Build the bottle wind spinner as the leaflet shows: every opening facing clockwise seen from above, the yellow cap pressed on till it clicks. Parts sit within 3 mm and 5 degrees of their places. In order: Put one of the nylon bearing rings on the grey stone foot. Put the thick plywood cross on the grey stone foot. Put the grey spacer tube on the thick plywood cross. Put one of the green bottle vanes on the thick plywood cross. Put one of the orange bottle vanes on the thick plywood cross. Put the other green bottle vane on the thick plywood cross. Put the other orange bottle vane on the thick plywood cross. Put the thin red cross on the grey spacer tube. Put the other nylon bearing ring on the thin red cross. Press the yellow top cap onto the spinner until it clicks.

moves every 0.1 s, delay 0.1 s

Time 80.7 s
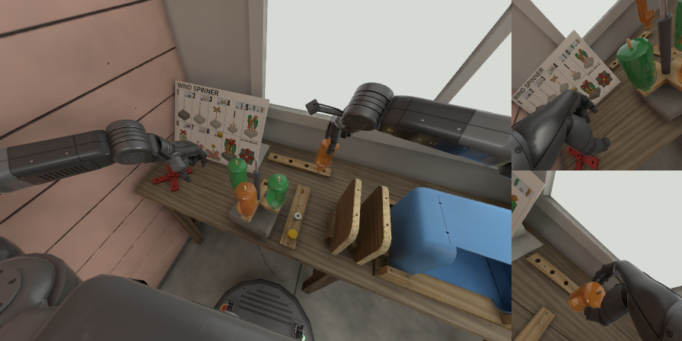C551 R557599358500600500524499597048t515515624i524577625m506578625r490541557l478541552e610545280 L452611341500600500449500414035t515488624i515419625m506456574r490460566l478461559e372553280 E516548

R458489484500480501500
R458489483500480500500
R458489484500480500500
R458489484500480501500
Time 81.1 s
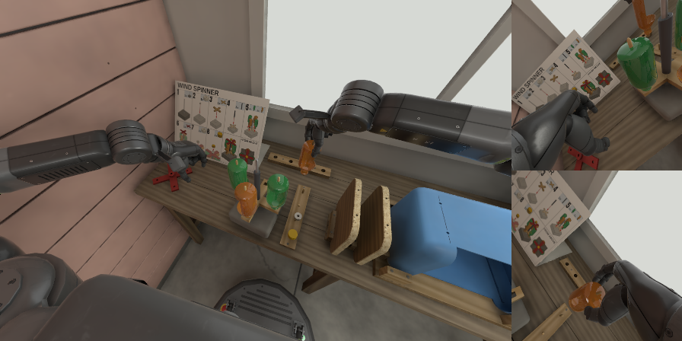C551 R540595352500600501497499600048t515515624i524577625m506578625r490543556l478542551e608543282 L452611341500600500450500414035t515488624i515419625m506456574r490460566l478461559e373553279 E516548

R459489484500480501500
R459489484500480500500
R458489484500480500500
R459489484500480500500
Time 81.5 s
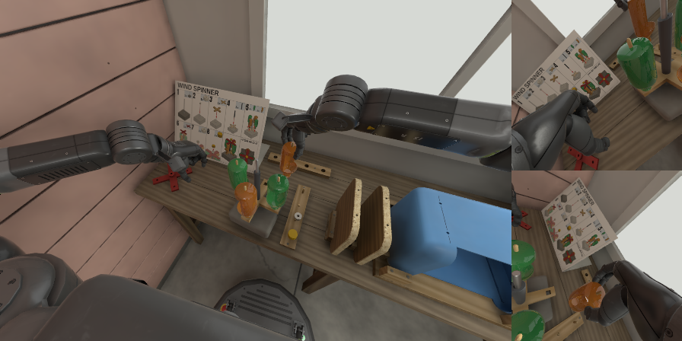C551 R523591346500600500470500595048t515515624i524577625m506578625r490543556l478542551e603541285 L452611341500600500449500414035t515488624i515419625m506456574r490460566l478461559e373553280 E516548

R462490485500481501500
R469495488500485501500
R481504492499491501500
R491509495499496500500
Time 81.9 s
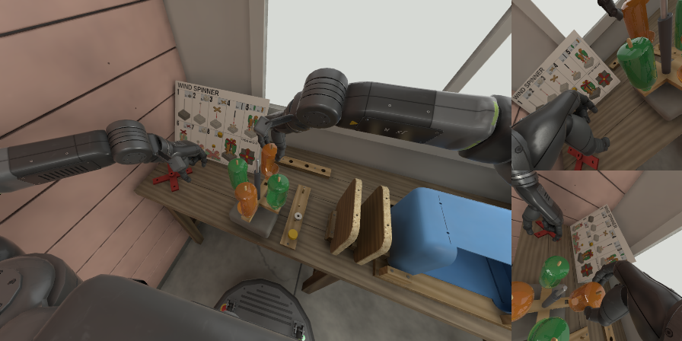C551 R509588341500600500448499586048t515515624i524577625m506578625r490543556l478542551e597540289 L452611341500600500449500414035t515488624i515419625m506456574r490460566l478461559e373553280 E516548

hold
hold
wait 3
R501501500
R500503500499501500500
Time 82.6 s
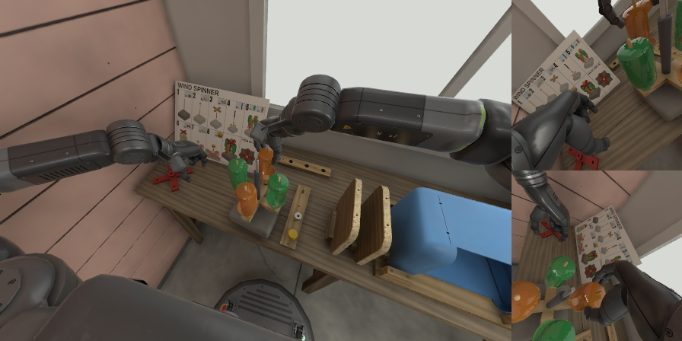C551 R508591340500600499447500585048t515515624i524577625m506578625r490543556l478542551e595541290 L452611341500600500449500414035t515488624i515419625m506456574r490460566l478461559e373553280 E516548

R500506500
R500506499
hold
hold
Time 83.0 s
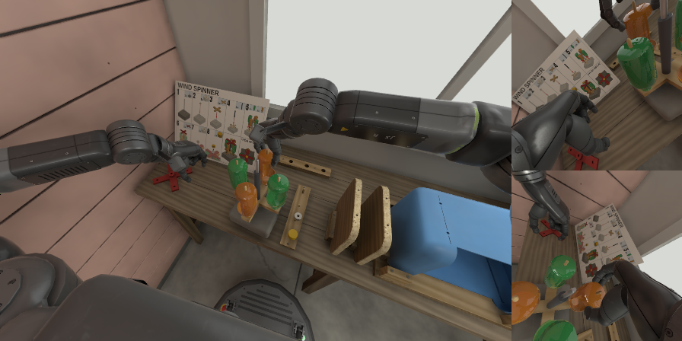C551 R508593340500600498447501585048t515515624i524577625m506578625r490543556l478542551e595542290 L452611341500600500449500414035t515488624i515419625m506456574r490460566l478461559e373553280 E516548

R501499499
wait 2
R501504500
R501508500
R501507499
